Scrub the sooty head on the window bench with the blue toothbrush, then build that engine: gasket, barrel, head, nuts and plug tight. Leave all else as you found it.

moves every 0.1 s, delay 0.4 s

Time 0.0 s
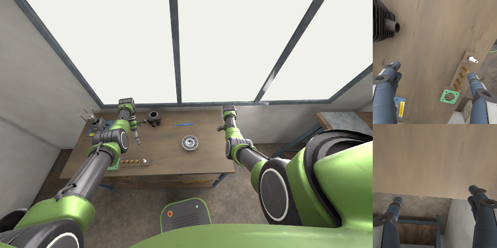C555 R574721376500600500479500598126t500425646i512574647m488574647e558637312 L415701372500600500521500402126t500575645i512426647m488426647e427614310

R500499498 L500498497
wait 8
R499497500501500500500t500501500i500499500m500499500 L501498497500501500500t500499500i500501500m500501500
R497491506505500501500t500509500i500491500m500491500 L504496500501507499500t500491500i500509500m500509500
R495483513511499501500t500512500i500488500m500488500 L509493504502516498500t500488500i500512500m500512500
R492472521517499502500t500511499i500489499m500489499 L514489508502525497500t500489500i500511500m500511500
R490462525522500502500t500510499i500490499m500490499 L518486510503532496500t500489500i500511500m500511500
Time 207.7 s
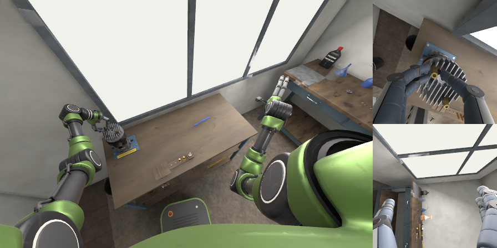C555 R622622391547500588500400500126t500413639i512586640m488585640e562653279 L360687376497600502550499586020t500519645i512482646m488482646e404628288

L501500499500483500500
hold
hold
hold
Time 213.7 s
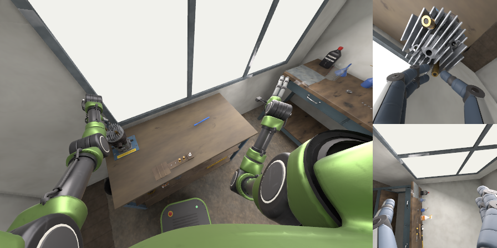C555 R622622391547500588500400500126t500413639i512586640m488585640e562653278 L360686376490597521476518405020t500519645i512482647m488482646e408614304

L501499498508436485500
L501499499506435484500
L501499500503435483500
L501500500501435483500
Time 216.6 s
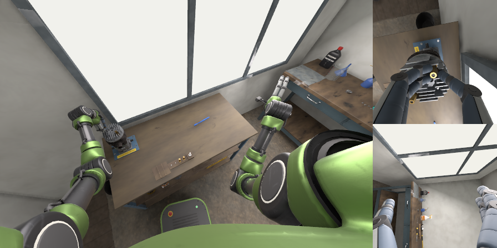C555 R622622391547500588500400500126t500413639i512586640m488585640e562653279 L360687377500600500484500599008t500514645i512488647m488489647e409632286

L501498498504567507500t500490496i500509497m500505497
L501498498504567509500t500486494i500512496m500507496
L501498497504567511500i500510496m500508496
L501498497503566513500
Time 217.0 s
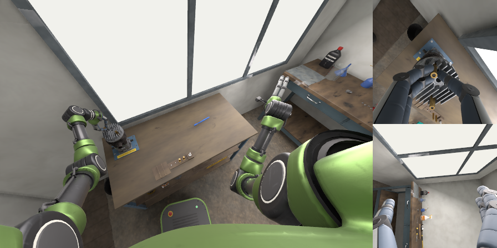C555 R622622391547500588500400500126t500413639i512586640m488585640e562653279 L360687376496600503561500579005t500513646i512489647m488494647e402625290

L500498497502566514500
L500498498500566516500
L500497498499566517500
L500497498497565517500
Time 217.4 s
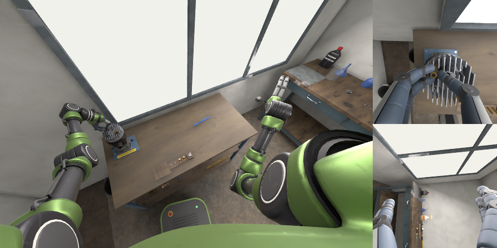C555 R622622391547500588500400500126t500413639i512586640m488585640e562653279 L360687376491599512598506521001t500511645i512492646m488494646e398616296

L499497498495565517500
L499497499492565516500
L499497500490565515500
L499497501488565513500
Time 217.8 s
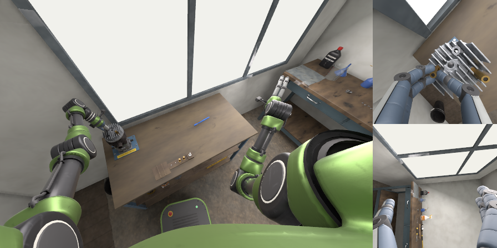C555 R622622392547500588500400500126t500413639i512586640m488585640e562653279 L361687375487596523581524446001t500511644i512491646m488495645e400612301

L499496501486565512500
L499496501486566510500
L499496502486567508500
L499496502486567506500
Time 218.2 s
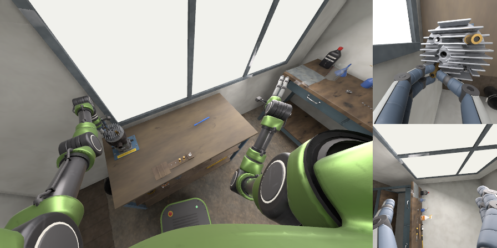C555 R622622391547500588500400500126t500413639i512586640m488585640e563653279 L360687375489596524514526404000t500511644i512492646m488495645e405612304

L500496501488567505500
L500496501490567504500
L500496501492567502500
L500496501493568501500m500505498
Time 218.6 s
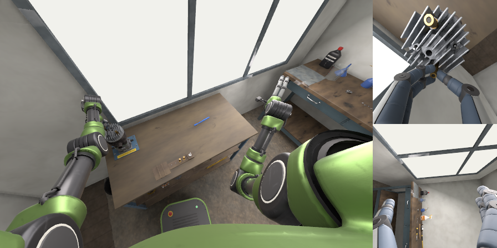C555 R622622391547500588500400500126t500413639i512586640m488585640e563653278 L360687375496599514439509421000t500511645i512493646m488495645e410616303

L500496501495568500500
L501496501496568499500
L501496501498564499500
L500496500500545499500
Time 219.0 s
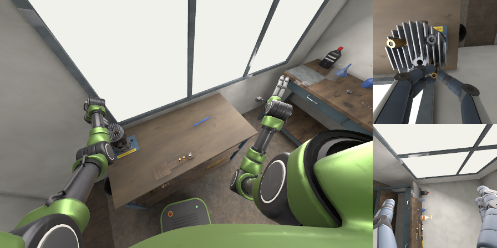C555 R622622391547500588500400500126t500413639i512586640m488585640e563653278 L360687376502600502400502500000t500511645i512493646m488496645e414626296

L500496500501523500500
hold
hold
hold
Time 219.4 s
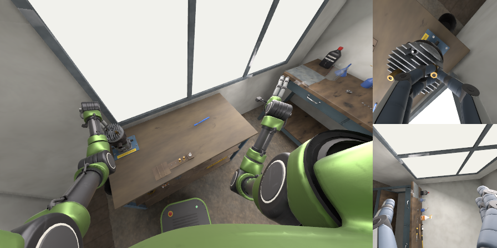C555 R622622391547500588500400500126t500413639i512586640m488585640e563653278 L360687376503600495423505563000t500511645i512493646m488496645e412630290

L500496499501495501500t500491496i500507497m500504498
L500496498501489501500t500497499i500502499m500501499
L500496498502474502500t500501500i500499500m500499500
L501496497502460502500t500503500i500498500m500499500
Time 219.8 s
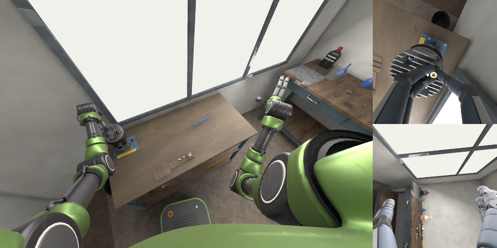C555 R622622391547500588500400500126t500413639i512586640m488585640e562653278 L360687376502600495431505572000t500511645i512492646m488495645e412631289

L501497497503446503500t500504500i500497500m500498500
L501498497505439503500t500504500i500496500m500497500
L500499497506435502500t500507500i500492500m500491500
L500499497508433501500t500506500m500489500
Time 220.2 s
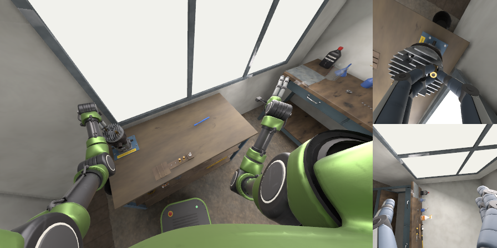C555 R622622391547500588500400500126t500413639i512586640m488585640e563653278 L360687376502600497418503558003t500512645i512491646m488493646e413630291

L500499498509433500500t500502500m500493500
L500498497510433499500
L501497496512434498500
L501497495513434496500
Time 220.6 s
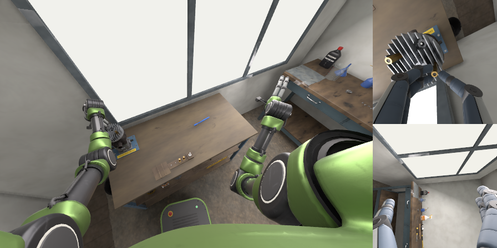C555 R622622391547500588500400500126t500413639i512586640m488585640e562653279 L359686376500600504401500488016t500519645i512485646m488487646e413624298

L501497496514434494500
L501497496514434492500
L501497497513435490500
L501498497512436488500
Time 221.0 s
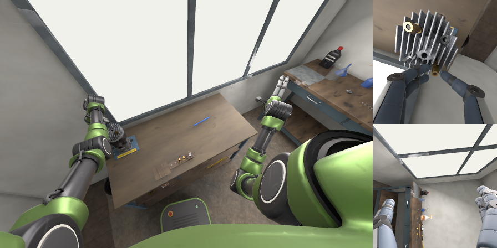C555 R622622391547500588500400500126t500413639i512586640m488585640e562653278 L360686375493598517448511415021t500519645i512482646m488482646e409615303

L501498498510436486500
L501498498508436485500
L501499499505435484500
L501499500503435483500
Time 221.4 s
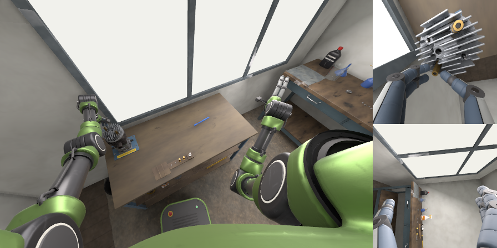C555 R622622391547500588500400500126t500413639i512586640m488585640e562653278 L360686375486596525526527407021t500519645i512482646m488482646e404613303

L500500500501435483500
L500500500500435483500
L500501500499434485500
L501500500498434486500
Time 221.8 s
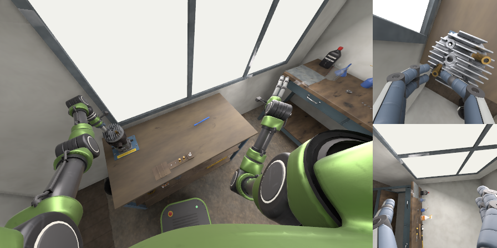C555 R622622391547500588500400500126t500413639i512586640m488585640e562653278 L360686376485597522582524448021t500519645i512482646m488482646e399612300

L501501500497434488500
L501500500497434490500
L500501500497433492500
L501500499498433494500
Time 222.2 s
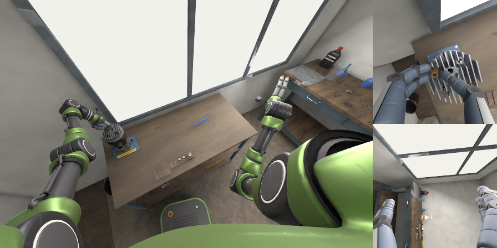C555 R622622391547500588500400500126t500413639i512586640m488585640e563653278 L360686376491599511597506523021t500519645i512482646m488482646e398618295

L500500499499433496500
L500500499499436498500
L500499500500450499500
L501499501500467500500
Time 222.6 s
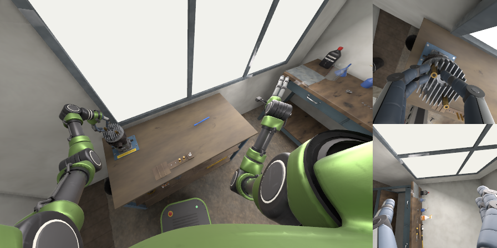C555 R622622391547500588500400500126t500413639i512586640m488585640e562653279 L360687376498600502550500587021t500519645i512482646m488482646e403627289

L501500500500483500500
hold
hold
hold
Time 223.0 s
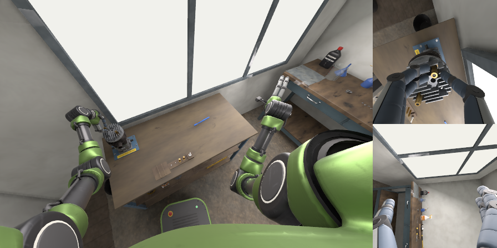C555 R622622391547500588500400500126t500413639i512586640m488585640e562653279 L359687377500600500478500598021t500519645i512482646m488482646e409633286

L500499498
L500499498500501500500t500497500i500504500m500504500
L500499498500503500500t500496500i500505500
L500499499500506500500t500496500m500504500
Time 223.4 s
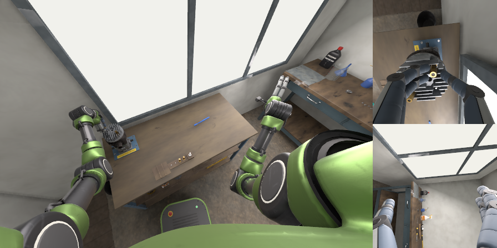C555 R622622391547500588500400500126t500413639i512586640m488585640e562653279 L360687377500600500472500596021t500519645i512482646m488482646e410633286

L500499499500508500500t500496500i500505500m500504500
L501499499501512500500t500496500i500505500m500504500
L501499498501528501500t500496500i500505500m500504500
L501499498501547502500t500496500i500501500m500505500
L501499498502560503500t500501500i500499500m500505500
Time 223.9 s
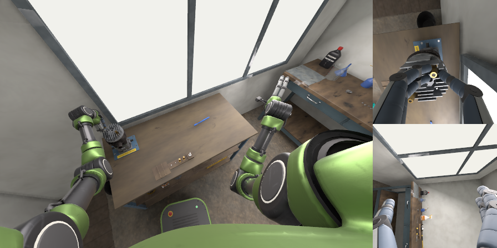C555 R622622391547500588500400500126t500413639i512586640m488585640e562653279 L360687377500600500477500597012t500515645i512486646m488485646e409633286

L501499498503565503500t500501500m500505500
L502499498503567505500t500496498i500503499m500502499
L501498498504567506500t500488496i500509497m500505497
L501498498504567509500t500483493i500513495m500509495
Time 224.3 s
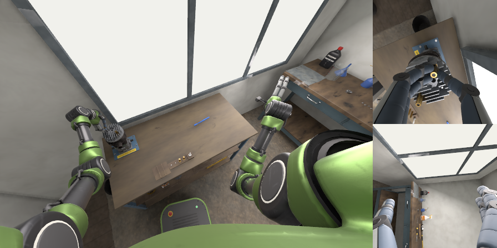C555 R622622391547500588500400500126t500413639i512586640m488585640e562653279 L360687376498600500515500599005t500512646i512490647m488490647e406630287

L501498497503567510500t500483492i500513494m500511494
L501498497503567513500m500511495
L500498497502566514500
L500498497501566516500
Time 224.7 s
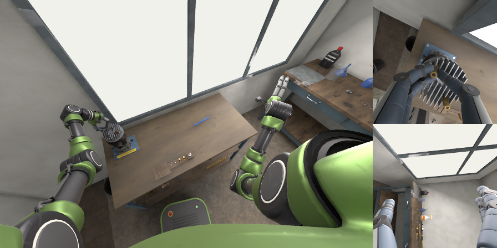C555 R622622391547500588500400500126t500413639i512586640m488585640e562653279 L360687376494600507582501558002t500511645i512491646m488493646e399620293

L499497498499566517500i500513494m500510496
L499497498497565517500
L498497499495565517500
L498497500492565516500
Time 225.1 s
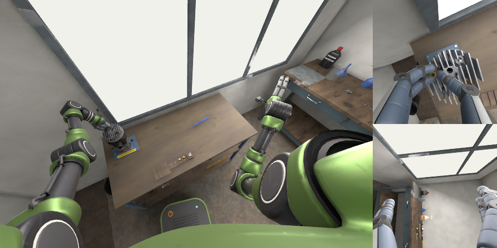C555 R622622392547500588500400500126t500413639i512586640m488585640e562653279 L361687376488598518597515482000t500510644i512491646m488494645e398613299

L498497500490565515500
L498496501488565513500
L499496502487565511500
L499496502486566510500
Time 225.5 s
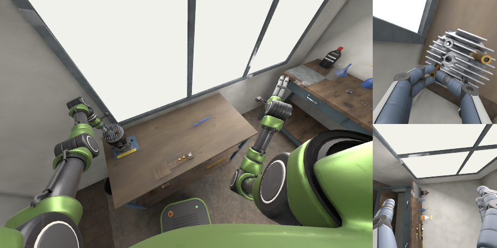C555 R622622392547500588500400500126t500413639i512586640m488585640e562653279 L360688375487596525551528419000t500510644i512491646m488495645e403612302

L499496502486567508500
L499496502487567507500
L500496502488567505500
L500496502490567504500
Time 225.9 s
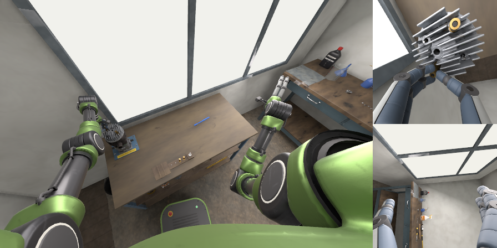C555 R622622391547500588500400500126t500413639i512586640m488585640e563653279 L360687375493598519465515407000t500510644i512492646m488495646e408613304

L500496502491567502500
L501496501493568501500
L501496501495568500500
L501496501497568499500
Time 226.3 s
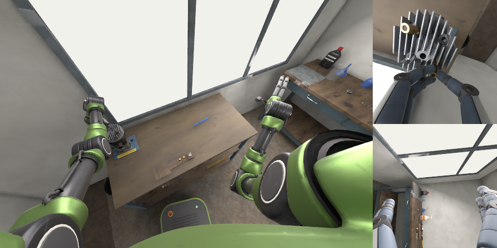C555 R622622391547500588500400500126t500413639i512586640m488585640e563653278 L360687375499600507408502460000t500510645i512493645m488496645e412621300

L501496501498564498500i500512495m500506497
L501495500499545499500
hold
hold
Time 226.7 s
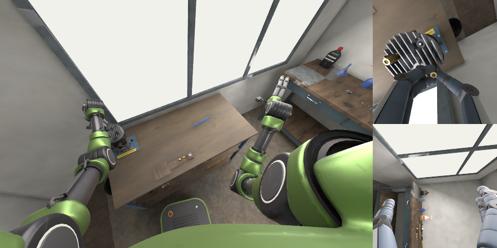C555 R622622391547500588500400500126t500413639i512586640m488585640e563653278 L360687376503600498405503530000t500511645i512492646m488497645e413629292

hold
hold
L501496498501500500500i500511495m500504497
Lt500491496i500506497m500499499
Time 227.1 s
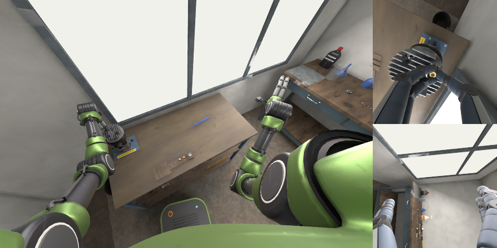C555 R622622391547500588500400500126t500413639i512586640m488585640e563653278 L360687376502600495430506571000t500510644i512492646m488499644e412630289

Lt500502499i500496499m500489502
Lt500509501i500490501m500482504
Lt500510501i500489500m500480504
Li500490501m500479505
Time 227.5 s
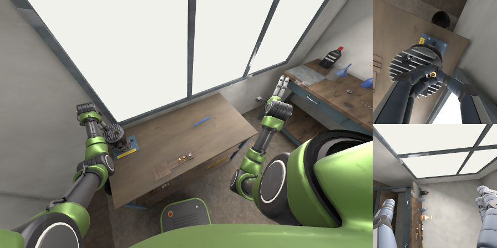C555 R622622391547500588500400500126t500413639i512586640m488585640e563653278 L360687376502600495431505572000t500510644i512492646m488500643e412631289

Li500495500m500485503
R499499499 Lt500501500i500499500m500497500
Li500501500m500502499
Lm500504499
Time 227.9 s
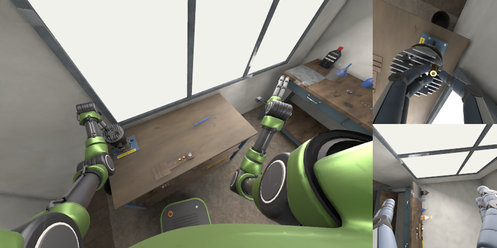C555 R622622391547500588500400500126t500413639i512586640m488585640e562653278 L359686376502600495431505572020t500519645i512481646m488482646e412631289

L501498499
L501492499
L503485499500499500500
L510479500501494498500
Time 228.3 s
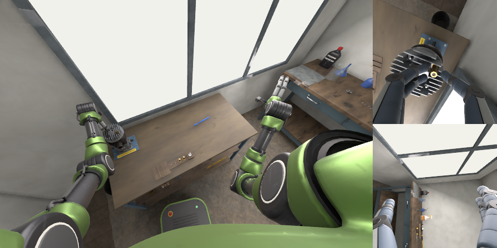C555 R622622391547500588500400500126t500413639i512586640m488585640e562653278 L359687376502600495431505572023t500520645i512480647m488480646e412630290

L521477502501487495500
L534479503501478492500
L545484504501470489500
L551491503501466488500
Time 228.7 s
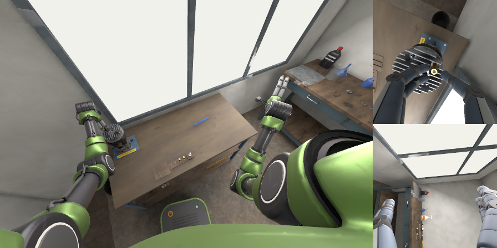C555 R622622391547500588500400500126t500413639i512586640m488585640e562653279 L361683377503600496429505570022t500520645i512481647m488481646e412631290

L553497501500464488500
L553504498500463489500
L553509496500463489500
L553515494500463490500
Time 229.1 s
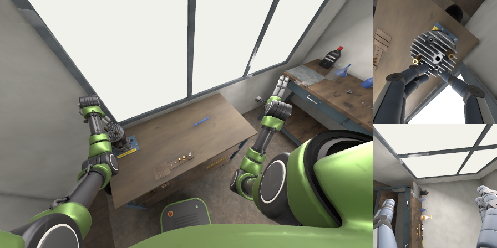C555 R622622391547500588500400500126t500413639i512586640m488585640e562653278 L377677378517599501410515540022t500520645i512481647m488481646e417631291

L551519493500462490500
L550523491499462490500
L549525490499462491500
L549528489499463491500
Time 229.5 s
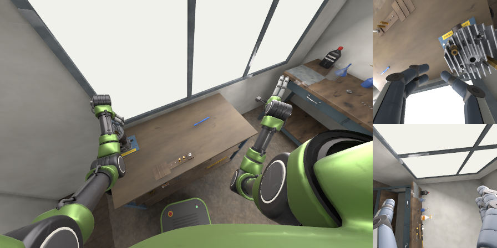C555 R622622391547500588500400500126t500413639i512586640m488585640e562653279 L394679378526596510403526503022t500520645i512481647m488481646e423635290

L548530487498463492500
L547530486498462492500
L547530485497462493500
L547531484497462493500
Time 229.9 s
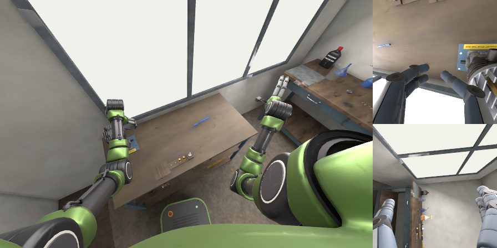C555 R622622391547500588500400500126t500413639i512586640m488585640e562653279 L414690374528593524418537455022t500520645i512481647m488481646e430639285

L547531482496462493500
L547530481495462494500
L546529480494462494500
L545527479493462495500
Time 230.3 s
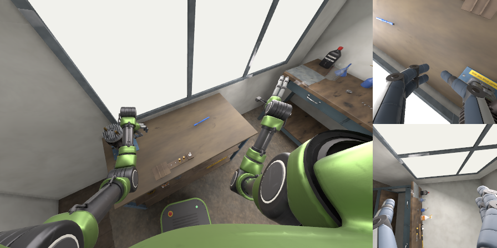C555 R622622391547500588500400500126t500413639i512586640m488585640e562653279 L431701370523592533450540423022t500520645i512481647m488481646e436644279

L545526478492463495500
L545525477490463496500
L545524476489463496500
L544522476489463496500
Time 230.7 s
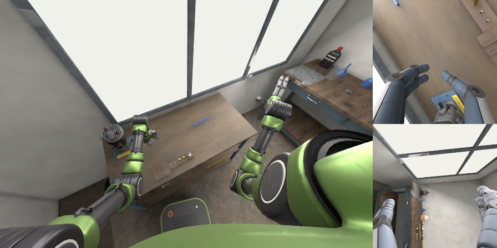C555 R622622392547500588500400500126t500413639i512586640m488585640e562653279 L445710364514593535488537408022t500520645i512481647m488481646e441647274

L543522474488463496500
L543522474487464496500
L543522474487464496500
L542522474487464496500
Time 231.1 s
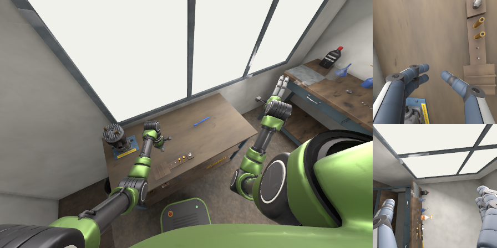C555 R622622392547500588500400500126t500413639i512586640m488585640e562653279 L463720355503596526537523410022t500520645i512481647m488481646e445648271

L540522474488465496500
L535519477489469497500
L528515481491475497500
L517509488494484498500
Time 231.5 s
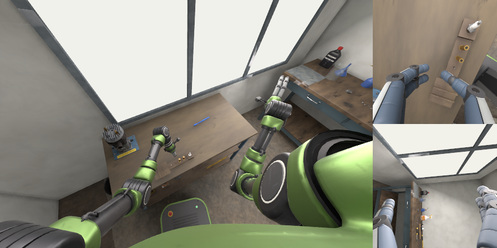C555 R622622392547500588500400500126t500413639i512586640m488585640e562653279 L478728346499599511573508432022t500520645i512481647m488481646e449648270

hold
hold
hold
hold
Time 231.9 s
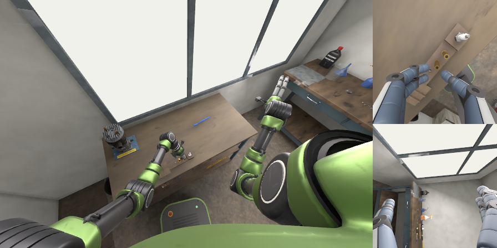C555 R622622392547500588500400500126t500413639i512586640m488585640e562653279 L487733340499600500588501453022t500520645i512481647m488481646e451649269

hold
hold
L498500499
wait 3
L499504499
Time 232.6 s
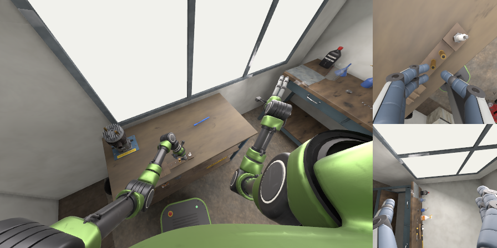C555 R622622392547500588500400500126t500413639i512586640m488585640e562653279 L487733340500600500589500455022t500520645i512481647m488481646e451649269

L499508499
L500513500
L500515500
L500516499501500500500
L499514498
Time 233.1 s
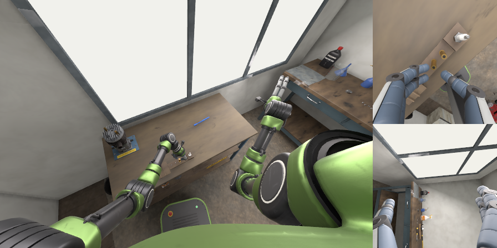C555 R622622392547500588500400500126t500413639i512586640m488585640e562653279 L487735340500600500589500455022t500520645i512481647m488481646e451649269

L499511498
L499507499
L499504499
hold
